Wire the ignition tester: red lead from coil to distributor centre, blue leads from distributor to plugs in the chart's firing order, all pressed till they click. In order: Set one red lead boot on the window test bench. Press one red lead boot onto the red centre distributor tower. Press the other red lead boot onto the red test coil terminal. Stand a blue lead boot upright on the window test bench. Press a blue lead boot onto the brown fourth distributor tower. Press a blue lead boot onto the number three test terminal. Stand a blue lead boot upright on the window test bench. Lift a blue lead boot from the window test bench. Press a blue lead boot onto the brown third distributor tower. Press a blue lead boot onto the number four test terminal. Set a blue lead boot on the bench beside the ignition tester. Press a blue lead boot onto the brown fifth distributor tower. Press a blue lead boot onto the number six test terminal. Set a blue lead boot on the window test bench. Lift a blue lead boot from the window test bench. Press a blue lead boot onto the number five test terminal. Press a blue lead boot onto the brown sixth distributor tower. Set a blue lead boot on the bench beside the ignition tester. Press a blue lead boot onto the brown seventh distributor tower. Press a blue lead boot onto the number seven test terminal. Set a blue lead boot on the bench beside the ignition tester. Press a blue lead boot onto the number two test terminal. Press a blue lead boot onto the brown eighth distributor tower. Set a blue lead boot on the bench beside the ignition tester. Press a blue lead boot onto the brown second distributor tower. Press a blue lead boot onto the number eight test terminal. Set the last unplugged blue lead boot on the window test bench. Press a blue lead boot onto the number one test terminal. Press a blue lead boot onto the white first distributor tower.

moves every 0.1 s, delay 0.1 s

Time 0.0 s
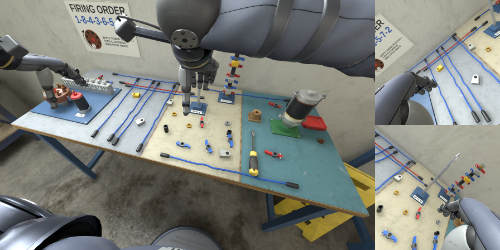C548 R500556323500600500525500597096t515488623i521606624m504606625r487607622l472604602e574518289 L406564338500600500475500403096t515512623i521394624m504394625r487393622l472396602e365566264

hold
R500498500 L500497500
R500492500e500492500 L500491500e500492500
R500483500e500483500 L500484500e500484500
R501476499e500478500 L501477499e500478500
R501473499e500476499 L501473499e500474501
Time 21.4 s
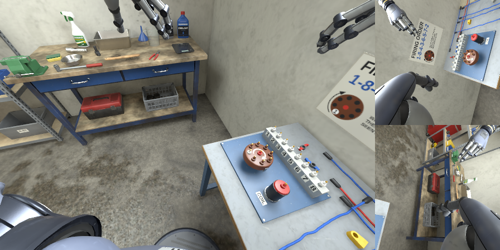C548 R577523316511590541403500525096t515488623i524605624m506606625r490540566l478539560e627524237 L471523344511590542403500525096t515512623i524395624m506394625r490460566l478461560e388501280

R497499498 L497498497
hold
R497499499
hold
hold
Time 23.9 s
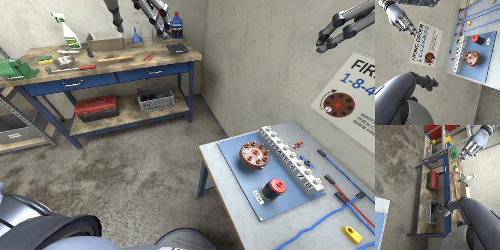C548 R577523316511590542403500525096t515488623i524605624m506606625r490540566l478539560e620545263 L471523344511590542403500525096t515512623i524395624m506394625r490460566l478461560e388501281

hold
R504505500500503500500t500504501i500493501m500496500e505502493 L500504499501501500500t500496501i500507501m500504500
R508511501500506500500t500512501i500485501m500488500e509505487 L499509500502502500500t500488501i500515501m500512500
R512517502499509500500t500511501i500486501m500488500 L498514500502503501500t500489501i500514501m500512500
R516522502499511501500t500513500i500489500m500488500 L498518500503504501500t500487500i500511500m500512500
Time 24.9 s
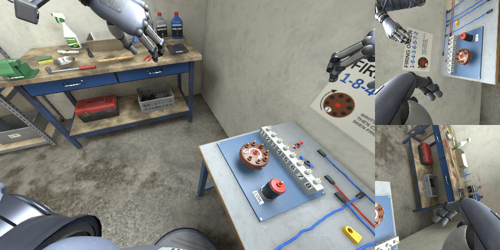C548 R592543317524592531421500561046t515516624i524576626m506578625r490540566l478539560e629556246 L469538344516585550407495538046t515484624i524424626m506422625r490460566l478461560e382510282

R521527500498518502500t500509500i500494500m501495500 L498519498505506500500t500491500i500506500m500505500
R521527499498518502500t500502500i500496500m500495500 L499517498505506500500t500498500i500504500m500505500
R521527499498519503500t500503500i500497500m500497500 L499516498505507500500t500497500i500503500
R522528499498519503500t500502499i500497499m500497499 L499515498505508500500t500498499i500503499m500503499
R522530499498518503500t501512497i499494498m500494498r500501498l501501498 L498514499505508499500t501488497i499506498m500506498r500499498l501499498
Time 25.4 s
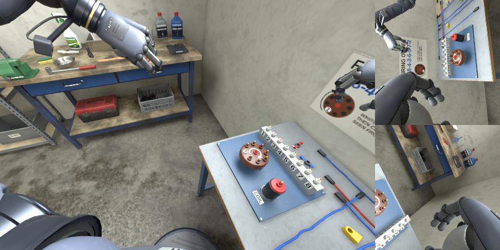C548 R604558316528594518446500584031t515523624i524568625m506570625r490540566l478539560e633560233 L469547343522580555413491548030t515477624i524432625m506430625r490460566l478461560e378517282

R523531500498518503500t500502500i500499500m500499500r500501500l501500500 L498514500505508499500t500498500i500501500m500501500r500499500l501500500
R523532500498519504500t500506499i499497500m500496500r500500499l500500498 L499513500505509499500t500493499i499503500m500503500r500500498l500500498
R524534500498519504500t499495502i500504501m500502501r500500501l500500501 L499512500505510499500t499505502i500496501m500498501r500500501l500500501
R525537500499518504500 L499511500505511498500
R525538500500518504500 L498510501505512498500
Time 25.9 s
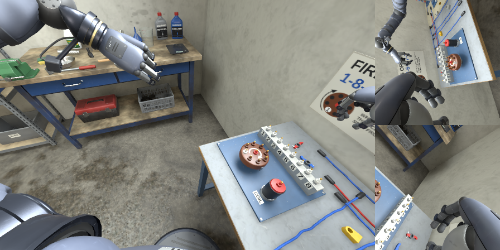C548 R617576316525597505478500598026t515526624i523568625m506567625r490540565l479539559e634563222 L469554343535574558423488562026t515473624i523432625m506432625r490460565l479461559e375523283

R525537500500519504500 L498510502504512498500t500502500
R525536500500519505500 L499510502504511498500m500499500
R524536500500518505500 L499510501504511498500
R523533498500518504500 L499510500505511497500
R522530497501518504500 L499510500504510497500
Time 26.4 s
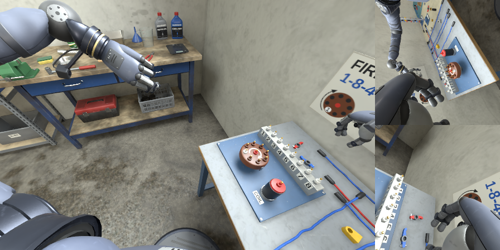C548 R630596315517599498513500599029t515525625i523569625m506568625r490541566l479539560e634564215 L468559344550567555437485576029t515475624i523431625m506431625r490460566l479461560e374528284

R521527496501519504500 L499510500504508497500
R519524496501519504500 L499510499504507498500
R518521495501519504500 L500511498503507498500
R517519494502518503500 L500511498503506497500
R516517493502518503500 L500511497503505497500
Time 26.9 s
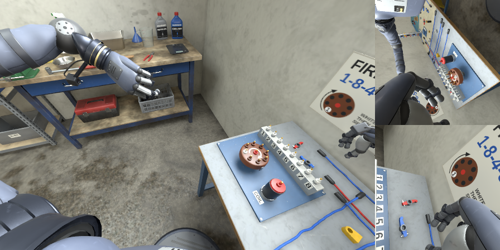C548 R640609312508600496546500589029t515525625i523569625m506568625r490541566l479539560e633565212 L469564343561561551447483583029t515475624i523431625m506431625r490460566l479461560e374532285

R515514492502519503500 L500512496503504498500
R514512491502519503500e500498498 L500512496503504498500
R514512491502519502500e500498498 L500513496503503497500
R514511491503518502500 L501514495503503497500
R512511491503518503500 L501515495503502497500
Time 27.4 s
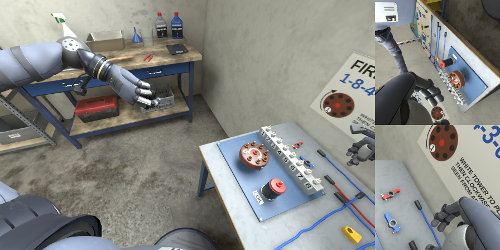C548 R647616308502600499574500567029t515525625i523569625m506568625r490541566l479539560e633565210 L469571341567555550452480585029t515475624i523431625m506431625r490460566l479461560e372537283

R512512490503519502500 L501516494503502497500
R512515490502519502500 L501518492503502497500
R512521491502518502500 L502522490504502496500
R511526492503516501500 L503525488505502495500
R508528493503514501500 L503525488505501495500
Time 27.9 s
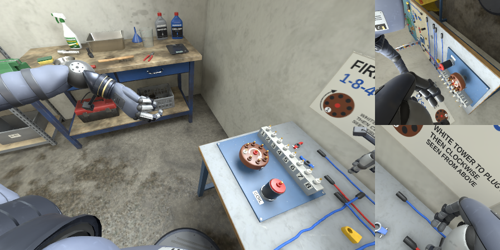C548 R654626303498600504592500539029t515525625i523569625m506568625r490541566l479539560e633568210 L470582336572546552453478586029t515475624i523431625m506431625r490460566l479461560e369543280

R506525493502511501500 L502522489504501495500
R505522495501508500500 L502519491503501496500
R503517498501505500500 L502515493502501497500
R502510499500503500500 L501508496
R501503499
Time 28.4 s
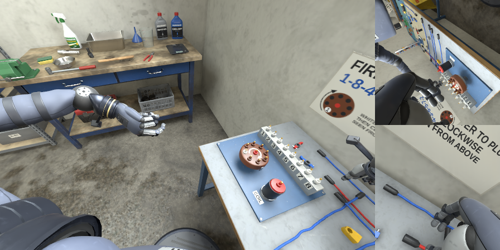C548 R656636301498600507597500526029t515525625i523569625m506568625r490541566l479539560e632572211 L472590332576538553453476585029t515475624i523431625m506431625r490460566l479461560e368546277

L500500499
hold
R499501501t500502500
R499506503500499500500i500498500m500498500
R498513505
R497520507500498500500m500499500
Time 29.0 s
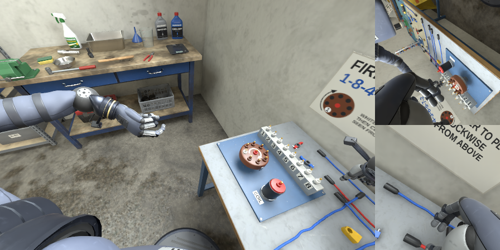C548 R656639302498600507596500527026t515527625i523568625m506567625r490541566l479539560e631574212 L472591332576539553453476585029t515475624i523431625m506431625r490460566l479461560e368547277

R496525509500498500500
R497526508500498500500
R498524506e496512508
R499518503500499500500e498507505
R500511501
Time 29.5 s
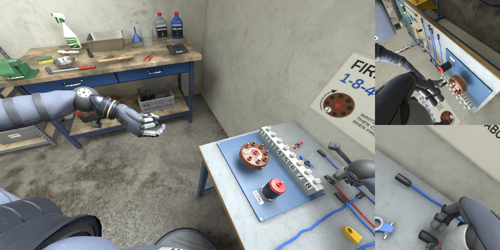C548 R654651306498600506595500530025t515527625i523567625m506567625r490541566l479539560e629581216 L472590332576539553453476585029t515475624i523431625m506431625r490460566l479461560e368546277

R500505500
hold
R499500500
hold
hold
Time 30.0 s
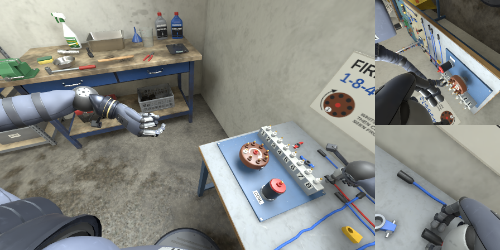C548 R654652306498600507595500530025t515527625i523567625m506567625r490541566l479539560e629582217 L472590332576539553453476585029t515475624i523431625m506431625r490460566l479461560e368546277

R500502500
R501504500
R500504500
R500504500
R500505500
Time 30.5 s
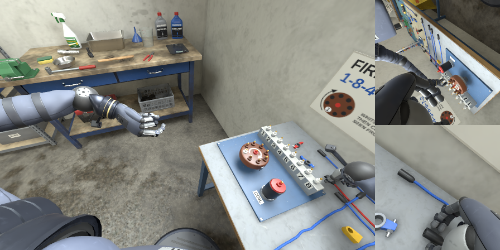C548 R654654306498600507595500530025t515527625i523567625m506567625r490541566l479539560e629583217 L472590332576539553453476585029t515475624i523431625m506431625r490460566l479461560e368546277

R500505499
R500500500
hold
hold
hold
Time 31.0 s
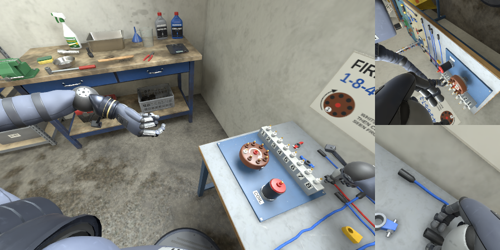C548 R654654306498600507595500530025t515527625i523567625m506566625r490541566l479539560e628583217 L472590332576539553453476585029t515475624i523431625m506431625r490460566l479461560e368546277

hold
Rm500500501
R500500499t500506500i500495500m500496501
R501500498m500496500
R501500498t500506500i500495500m500494500
Rt500506500i500495500m500494500
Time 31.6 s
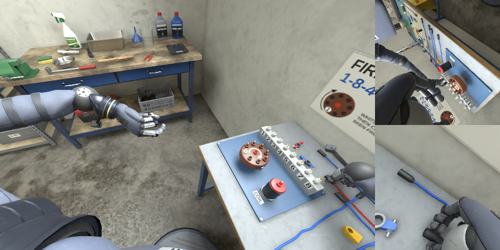C548 R654654305498600507595500530017t515531625i523563625m506564625r490541566l479539560e629582217 L472590332576539553453476585029t515475624i523431625m506431625r490460566l479461560e368546277

R500501500t500501500i500495500m500495500
Rt500503499i500499500m500499499
Rt501512496i499496498m499496497r500500499l500500499
Rt502521493i499493497m499493496r500500497l500500497
Rt502525490i498489495m499489495l501500497
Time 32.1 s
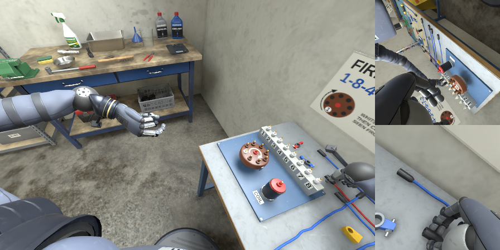C548 R654654305498600507595500530012t515534625i523561625m506561625r490541565l479539559e629582217 L472590332576539553453476585029t515475624i523431625m506431625r490460566l479461560e368546277

Rt502523491i498489496r500500497
Rr500500497l501501498
R500499500l500500498
R500496502501500500500r500500497l500500498
R500492505502500501500r500500497l500500498
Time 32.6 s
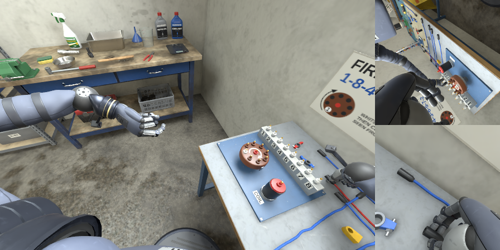C548 R654654305498600507595500530011t515535624i523561625m506561625r490540561l479540555e629582217 L472590332576539553453476585029t515475624i523431625m506431625r490460566l479461560e368546277

R499489510503500502500
R499488515503500502500r500501497l500501498
R498487520504500503500
R497485524506500503500
R497482529507499504500i499488496r499501499l500501499
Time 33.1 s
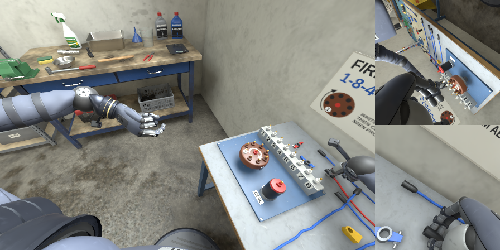C548 R654648313494599513595502530011t515535624i523561625m506561625r490541557l479541552e628583220 L472590332576539553453476585029t515475624i523431625m506431625r490460566l479461560e368546277

R496478533508499505500
R495475536509499505500
R495472538511499506500r500502499l500501499
R495471539512499506500
R494470538512499506500
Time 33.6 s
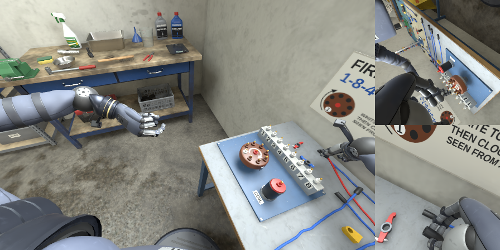C548 R651635332484594529594506532011t515535624i524561625m506561625r490543556l478542551e626585230 L472590332576539553453476585029t515475624i523431625m506431625r490460566l479461560e368546277

R494467536513499506500e497497518
R494464532513499507500
R494460527513498507500
R494458523513498506500
R494455520513498506500
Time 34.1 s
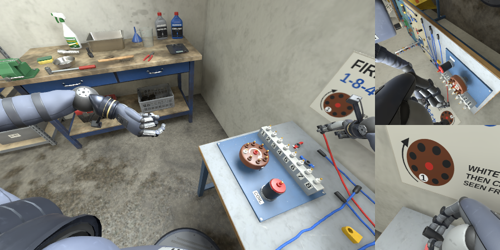C548 R648615351472582550593509537011t515535624i524561625m506561625r490544556l478542551e625583238 L472590332576539553453476585029t515475624i523431625m506431625r490460566l479461560e368546277

R495453515513498506500
R496451510513498506500
R496450506512498506500
R496449503511498506500e505488499
R496449500509498505500
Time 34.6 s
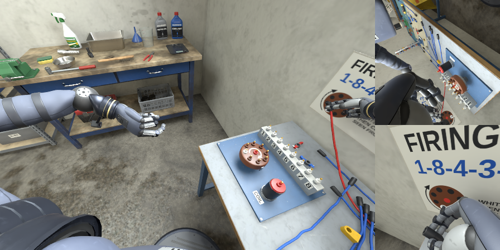C548 R645589358462565565590510542011t515535624i524561625m506561625r490544556l478542551e626579240 L472590332576539553453476585029t515475624i523431625m506431625r490460566l479461560e368546277

R496449496508498504500
R496449493507498504500
R496450491506498503500
R497452490504499502500
R497456490503499502500
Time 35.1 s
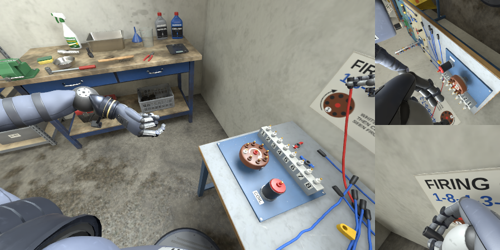C548 R642561355455553572588511547011t515535624i524561625m506561625r490544556l478542551e628573239 L472590332576539553453476585029t515475624i523431625m506431625r490460566l479461560e368546277

R497460490
R497464490501499500500
R497467490500499500500
R497470490
R497471492499499500500
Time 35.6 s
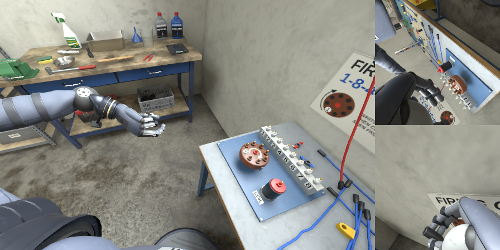C548 R641541349454551572587511548011t515535624i524561625m506561625r490544556l478542551e629565242 L472590332576539553453476585029t515475624i523431625m506431625r490460566l479461560e368546277

R497471494
R498472495e500484506
R498474496501500501500
R498477496
R498479498501499501500
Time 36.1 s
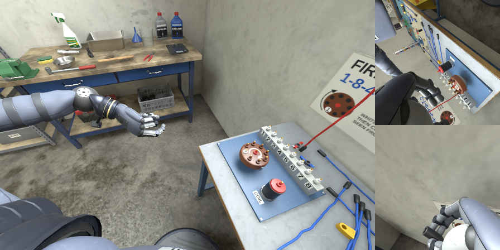C548 R639526346453551572587512549011t515535624i524561625m506561625r490544556l478542551e629558245 L472590332576539553453476585029t515475624i523431625m506431625r490460566l479461560e368546277

R498480499
R498482499501500501500
R498483499501500501500
R498486500
R499490500501500500500
